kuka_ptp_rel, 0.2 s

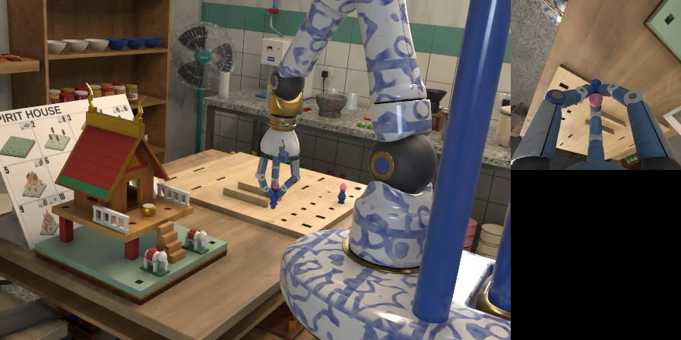R joints 20 16 -6 128 1 33 -30, 387 -157 126, 4 -4 -100, 100 8 4, 9, tips 0 -13 146, 11 6 146, -10 6 146. Torso joints 592. Base. Camera -202 898 555, 50 -81 -30, -84 -54 8

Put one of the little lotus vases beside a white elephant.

PTP_REL {A1 -7.36, A2 -2.81, A3 1.42, A4 1.68, A5 -1.89, A6 1.35, A7 9.96}
GRIP(0.0)
